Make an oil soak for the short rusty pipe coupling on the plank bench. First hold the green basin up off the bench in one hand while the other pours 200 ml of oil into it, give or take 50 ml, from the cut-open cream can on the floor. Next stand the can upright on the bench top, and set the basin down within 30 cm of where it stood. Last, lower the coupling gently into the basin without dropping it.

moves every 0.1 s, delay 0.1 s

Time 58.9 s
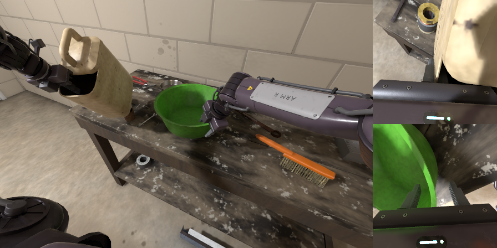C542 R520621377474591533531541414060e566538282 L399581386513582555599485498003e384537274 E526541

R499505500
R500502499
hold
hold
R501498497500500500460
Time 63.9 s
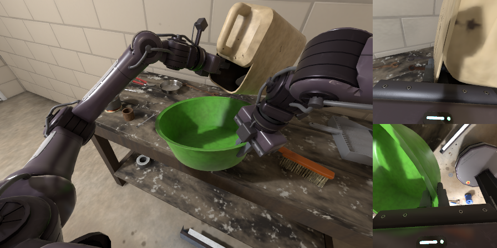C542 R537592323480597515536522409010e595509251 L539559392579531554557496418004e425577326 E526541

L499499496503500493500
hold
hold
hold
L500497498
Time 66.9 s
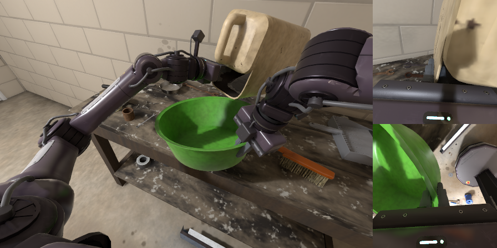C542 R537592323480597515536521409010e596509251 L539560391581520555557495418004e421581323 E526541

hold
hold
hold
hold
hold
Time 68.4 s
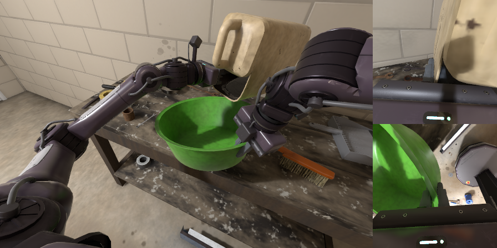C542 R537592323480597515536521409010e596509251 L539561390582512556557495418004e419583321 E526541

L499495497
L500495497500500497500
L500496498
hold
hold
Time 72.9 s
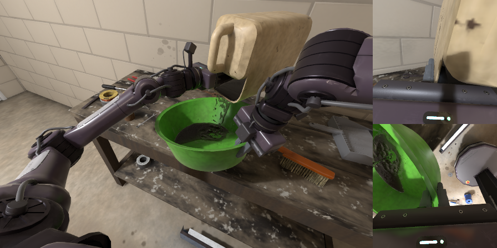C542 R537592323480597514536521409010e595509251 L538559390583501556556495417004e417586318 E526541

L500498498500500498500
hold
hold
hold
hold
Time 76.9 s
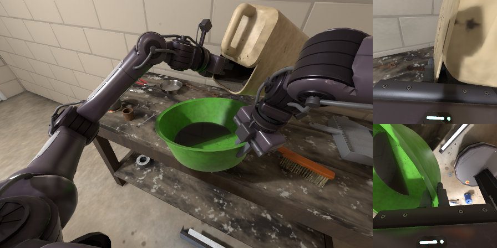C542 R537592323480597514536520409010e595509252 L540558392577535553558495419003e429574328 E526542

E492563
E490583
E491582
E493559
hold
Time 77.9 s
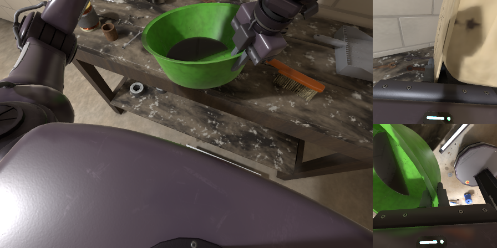C566 R533585330479597513541520411010e594502261 L532552398575535557562495421003e424567329 E523566

L493496499500499498500
L484495501500497498500
L474494502500494498500
L465494503500492497500
L456494504499490497500
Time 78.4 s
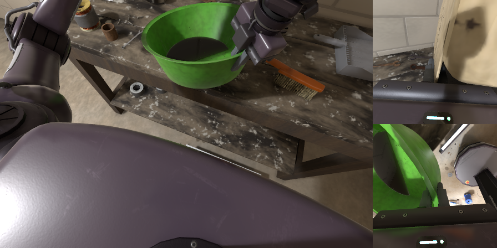C566 R532585330479597513541520411010e594502261 L523550400571535561567494426003e417567326 E523566

L449494503498489497500
L447495501498488498500
L447497499497487498500
L447499497496487498500
L447500495495488499500
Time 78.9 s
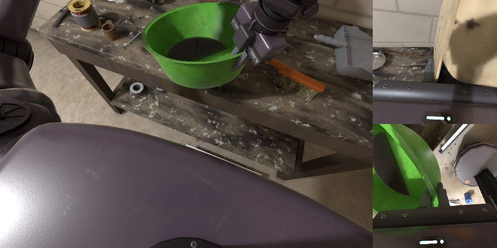C566 R533585330480597513541520411010e594502261 L491550401555537575583488445003e400562314 E523566

L447502491494488499500
L448504488494488499500
L448507485493488500500
L450508483492488500500
R500497497502498501500 L454510480491488500500
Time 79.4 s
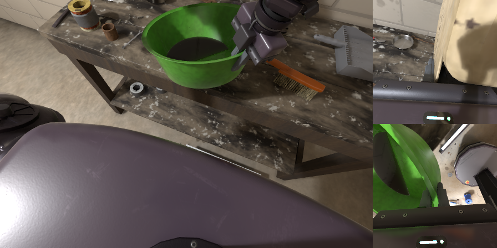C566 R533585330480597513541520411010e595502261 L465554396538548579592484465003e385548295 E523566

R499496496502496501500 L457511478490489500500
R497496494501493502500 L460513476490490500500e493479471
R496496492500491502500 L462514473490490501500e495483472
R496497491500491501500 L464516470489491501500e498482473
R497497490500492500500 L465518468488491501500e499483474
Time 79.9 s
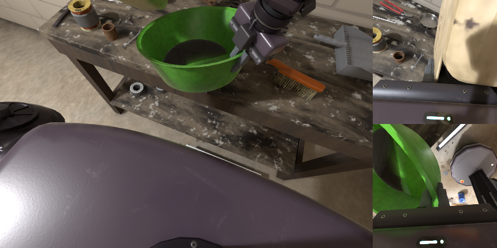C566 R531584327478597506553516417010e593501261 L439563382520568571598482491003e381535277 E523566

R498498490500491501500 L466519465487491500500e500485474
R499498490499491501500 L468520462486491500500
R500498490499492501500 L470521461486492501500e504483475
R500499490500493501500 L473522460486493501500e507479475
R501500489500493501500 L476524459486492500500e507482477
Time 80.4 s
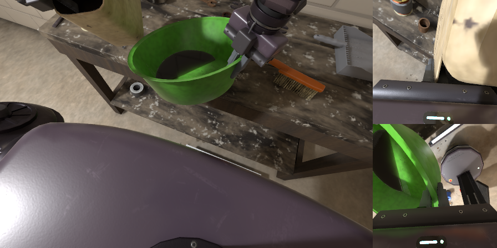C566 R531585322480598497565511425010e590499262 L423575364508585552598484510003e382525262 E523566

R502500488500492501500 L477525458486492500500e510480480
R503501488500492500500 L479528458486493500500e509483484
R504502488499492500500 L482530458486493500500
R505503487499492500500 L486532458486493500500
R506504486499492500500 L489534459487493500500
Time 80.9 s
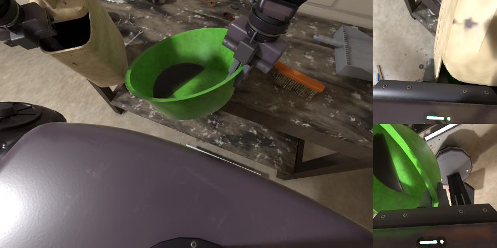C566 R532587316485598489577505436010e588498262 L411592341501597525596491528003e386518253 E523566

R508504484499492500500 L494536460488494500500
R509505484499492499500 L499537462488495499500
R510506484500493499500 L504539465490496499500
R511508484499493499500 L508540468492496500500
R512508483499494499500 L514540471493497500500
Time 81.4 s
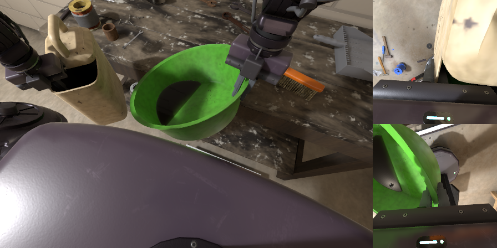C566 R538592307494598482587496450010e587496260 L410617319499600500592501540003e385518256 E523566

R513509483499494499500e498499497 L518541474494498498500
R514509484500495499500 L522541477495498498500
R514509484500496499500 L525540480496498498500
R514509485500496499500 L528539483498499498500
R515510484499496499500 L530538485499500498500
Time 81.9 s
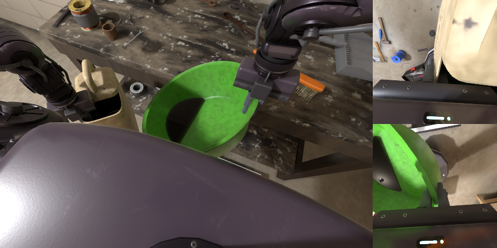C566 R545598299503598479591489459010e588495258 L422641308501599489590504544003e382527272 E523566

R515510485500496499500 L532538487499501497500
R515510484500496499500 L533537489
R517512483500497499500 L534536489501500498500
R519513483500497498500e501501498 L535536489501500498500
R521514482500497497500e501501499 L536535488500501497500
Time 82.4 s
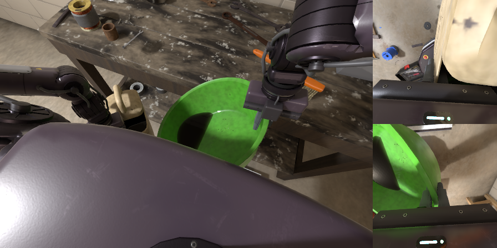C566 R555605290511597478592481466010e589495257 L440664301503599486590503543003e383548291 E523566

R522515481500497498500e505504499 L535533489
R521515481501498498500e510509500 L532528490501500498500
R520514482501499498500e517515502 L528522491501500498500
R517511485501499499500e520519503 L522516492
R514509488500499500500e519518502 L518511494501500498500
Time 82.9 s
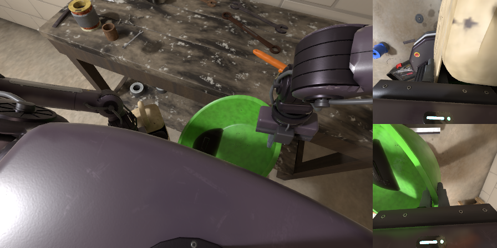C566 R566614281521595478591473469010e595499258 L456680296505599484591502542003e391569301 E523566

R511507490501499501500e515515500 L514508496
R508505492501499501500e512512499 L511506496
R506503493e509512499 L512506496
R504502495e508510498 L516507495
R503500497501500502500e505507498 L522510493501500499500
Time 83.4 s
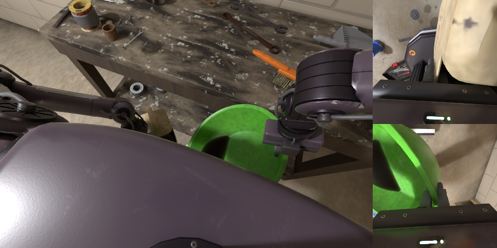C566 R570618278524595479591470470010e601505258 L463685294506599484591501543003e396577304 E523566

Re502504499 L528511491
L528508490501500498500
L525504492
L520501493501500499500
L517498495
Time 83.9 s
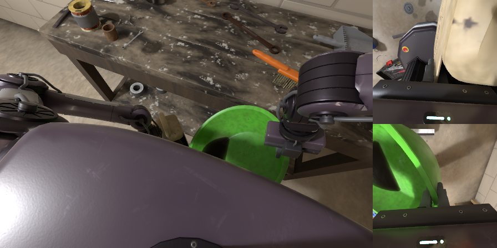C566 R571618278524595479591471470010e601506258 L476690290507598484590501543003e405588307 E523566

L512496497
L509496497
L507496497
L505497498
L502497499
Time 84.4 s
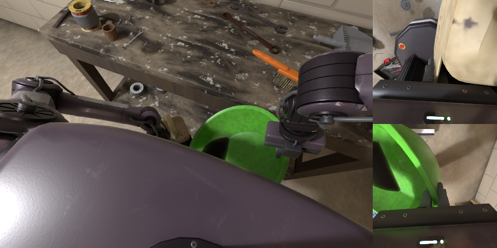C566 R571618278524595479591471470010e601506258 L482689288507598484591500543003e408591308 E523566

hold
hold
hold
R497495499500500501500
R496491500
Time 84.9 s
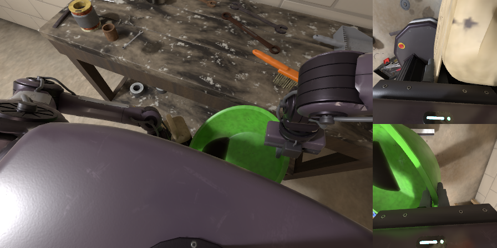C566 R571618278524595479591470470010e601505258 L482689288507598483591500543003e408591308 E523566

R494488501500500500500
R492486501500500499500
R491485501499500498500
R490484502499500497500
R490486503499500496500
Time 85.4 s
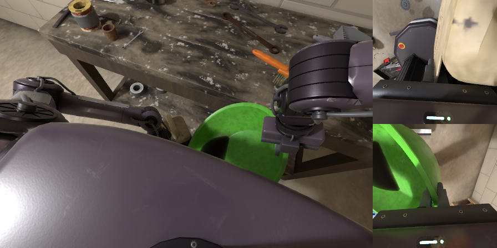C566 R567612279530593477589464471010e594501261 L482689288507598483591500543003e408591308 E523566

R489488502499500496500e474492506
R489489502499500497500e470488503
R489488502499500497500e473491504
R490489502499501497500e476494505
R491491502499500497500e476495503
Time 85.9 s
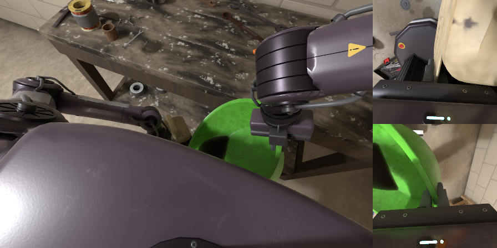C566 R561605281540588473584453472010e579495264 L482689288507598484591500543003e408591308 E523566

R492492501499500498500e477495501
R493493501500500499500e481496500 L501498500
R495494500500500499500
R497496500
hold
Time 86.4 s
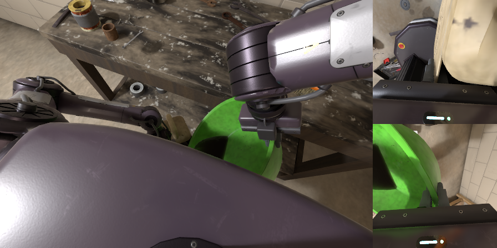C566 R558602282545585472581448473010e571493264 L482688288507598483591500543003e408591308 E523566

hold
R500498498
hold
hold
hold
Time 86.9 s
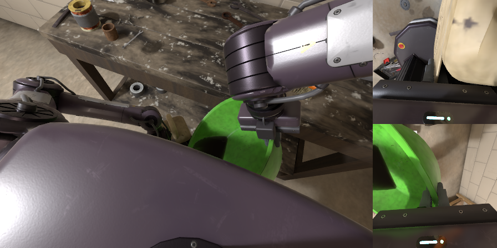C566 R557602282545585472581448473010e571493264 L482688288507598483591500543003e408591308 E523566

hold
hold
hold
hold
hold
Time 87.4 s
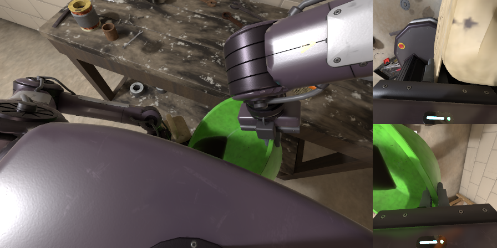C566 R558602282545585472581448473010e571493264 L482688288507598483591500543003e408591308 E523566

hold
R499498499
R497496500500500500500
R494494501500500498500
R492494501499500498500e479499502
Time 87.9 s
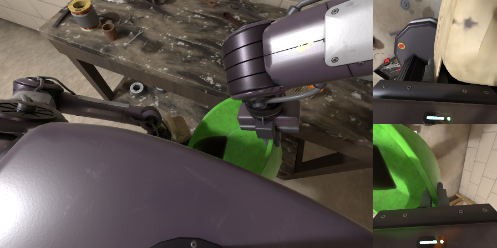C566 R557601282546584472580447474010e568493265 L482688288507598483591500543003e408591308 E523566

R492494500499500498500e479498501
Re488499501
R499498499
hold
hold
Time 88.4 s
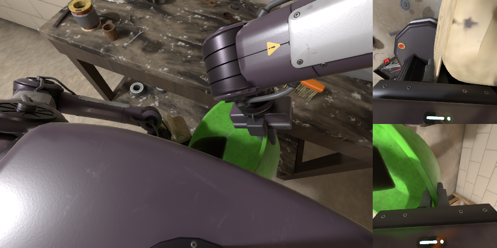C566 R554600283549582471578444474010e563492265 L482689288507598483591500543003e408591308 E523566

hold
R498497499500500500500
R497496500
R497496500500500500500
R497497499500500500500
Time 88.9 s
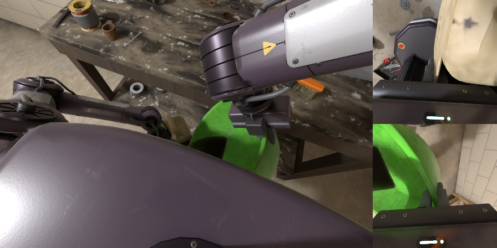C566 R553599283551581470577442474010e561492265 L482689288507598483591500543003e408591308 E523566

R498498499500500500500
hold
hold
hold
R499498499
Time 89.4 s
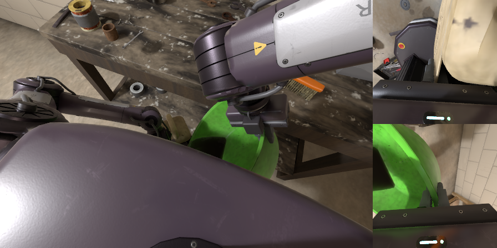C566 R553599283551580470577441475010e560492265 L482689288507598483591500543003e408591308 E523566

R498497499500500500500
R498497499
R498497499500500500500
hold
hold
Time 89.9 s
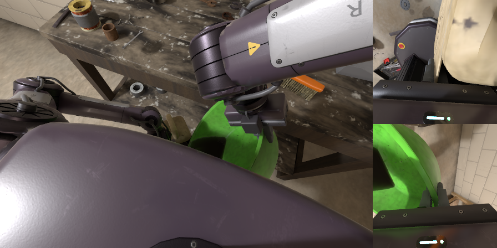C566 R552598284553579470576440475010e558492266 L482689288507598483591500543003e408591308 E523566

hold
R499498499
R497498499500500500500
R497497499
R498497500
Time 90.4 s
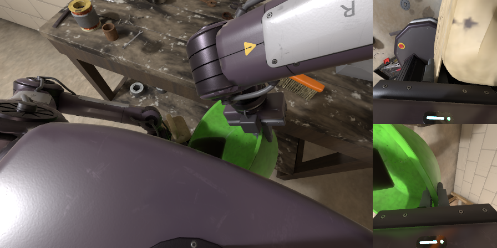C566 R551598284553579470575439475010e557492266 L482689288507598483591500543003e408591308 E523566

hold
hold
hold
hold
hold
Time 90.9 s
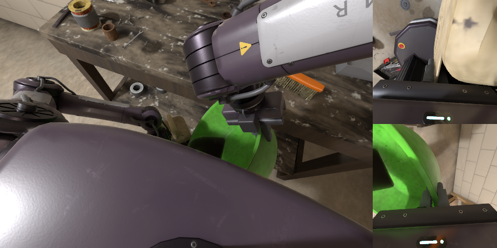C566 R551598284553579470575439475010e557492266 L482689288507598483591501543003e408591308 E523566

R503500497500500502500
R506503496501500503500
R511506495502500506500
R515508494502500508500
R518510493502500509500
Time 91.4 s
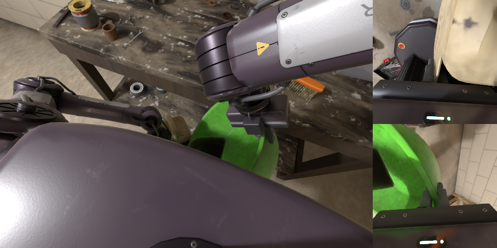C566 R555600283549583471579445474010e567492264 L482689288507598483590500543003e409591308 E523566

R517511492502500509500
R515511493502500508500
R514510494502500508500
R511509495502500507500e519503491
R509508495502500506500
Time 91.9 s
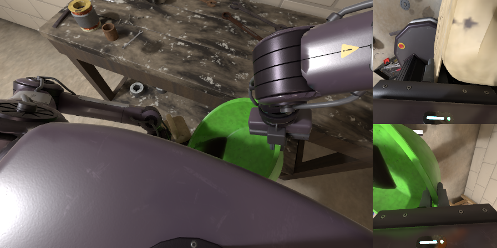C566 R564608280535590475586459471010e582493260 L482689288507598483591501543003e408591308 E523566

R507505496502500505500
R504502497501500504500
R502500498
hold
hold
